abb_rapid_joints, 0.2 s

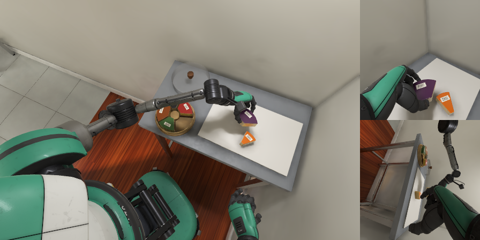R joints -21 56 8 140 62 -46 -67, 399 -198 123, 72 -5 -70, 8 100 0, 51, tips 15 2 124, 15 92 125, 6 43 74, -10 40 66, -21 39 59. L joints 48 20 -39 82 38 -63 46, 621 36 112, 2 -47 -88, -100 -3 0, 35, tips 14 -12 124, 15 -79 125, 6 -45 62, -10 -41 57, -22 -42 51. Torso joints 332. Base. Camera 265 -73 819, 18 34 -92, 79 -60 -6
T_ROB_R: MoveAbsJ [-20.7,55.7,8.2,140.0,62.0,-46.3,-66.9], vmax, fine, tool0;
T_ROB_R: g_MoveTo 50.5;
T_ROB_R: Set_thumb [15.1,2.0,124.5];
T_ROB_R: Set_index [14.8,92.0,125.5];
T_ROB_R: Set_middle [6.1,43.1,74.3];
T_ROB_R: Set_ring [-9.5,39.9,65.7];
T_ROB_R: Set_little [-21.4,38.8,59.1];
T_ROB_L: MoveAbsJ [48.3,20.0,-39.3,82.4,38.3,-63.1,46.4], vmax, fine, tool0;
T_ROB_L: g_MoveTo 34.6;
T_ROB_L: Set_thumb [14.1,-12.1,124.5];
T_ROB_L: Set_index [14.6,-78.7,125.3];
T_ROB_L: Set_middle [6.2,-44.7,62.4];
T_ROB_L: Set_ring [-10.2,-41.3,56.5];
T_ROB_L: Set_little [-21.8,-41.6,51.4];
Set_torso [332.4];
Set_base [0.0,0.0,0.0];

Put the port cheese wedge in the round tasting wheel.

T_ROB_R: MoveAbsJ [-20.8,55.7,8.2,140.0,61.9,-46.3,-66.9], vmax, fine, tool0;
T_ROB_R: g_MoveTo 50.7;
T_ROB_R: Set_thumb [15.2,1.7,124.5];
T_ROB_R: Set_index [14.9,92.2,125.5];
T_ROB_R: Set_middle [6.1,43.1,73.6];
T_ROB_R: Set_ring [-9.5,39.9,65.2];
T_ROB_R: Set_little [-21.1,38.8,59.2];
T_ROB_L: MoveAbsJ [46.6,24.9,-37.6,85.0,50.2,-62.9,33.0], vmax, fine, tool0;
T_ROB_L: g_MoveTo 19.1;
T_ROB_L: Set_thumb [15.1,-27.2,123.2];
T_ROB_L: Set_index [16.1,-63.7,123.4];
T_ROB_L: Set_middle [6.1,-44.7,62.3];
T_ROB_L: Set_ring [-10.1,-43.1,55.7];
T_ROB_L: Set_little [-21.1,-40.7,51.9];
Set_base [-0.1,-0.1,0.0];
